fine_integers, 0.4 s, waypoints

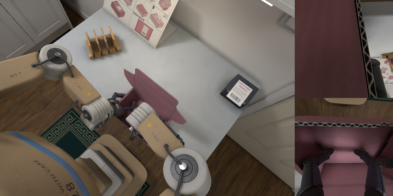R 401 -29 860, 21 5 -98, -2 100 5, 53, tips 0 -35 146, 0 35 147. L 424 112 870, 75 1 -66, -2 100 0, 39, tips 0 25 146, 0 -30 148. Base. Camera 256 -121 1670, 27 20 -94, 67 -74 4
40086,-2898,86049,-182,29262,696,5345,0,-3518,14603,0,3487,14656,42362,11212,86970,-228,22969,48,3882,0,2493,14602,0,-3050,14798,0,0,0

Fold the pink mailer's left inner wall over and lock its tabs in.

40039,-2914,85281,-198,29324,1017,5898,0,-4052,14706,0,3509,14654,42395,11296,86934,-205,23006,63,2023,0,2498,14599,0,-2026,14591,22,0,2
